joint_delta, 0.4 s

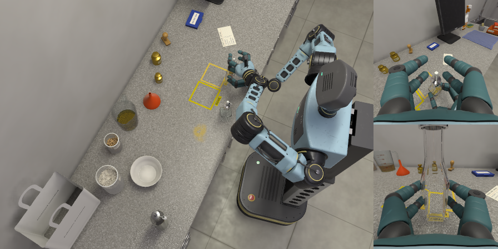R joints -11 64 -51 115 107 63 35, 430 -307 1003, 99 -10 -9, -10 -99 0, 38, tips 19 -28 130, 19 25 131, -19 26 131, -19 -28 131. L joints 108 -16 -118 93 13 -41 -154, 425 -294 1183, 54 -76 -36, -82 -57 0, 29, tips 19 23 131, 19 -22 131, -19 -23 131, -19 22 131. Torso joints 865. Camera 390 652 2669, 11 -36 -93, -97 -25 -2

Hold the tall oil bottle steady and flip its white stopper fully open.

R502474492475484501503485t500525492i500461480m500460480r500541481 L477495487491475494510500t500499499i500500500m500500500r500500500
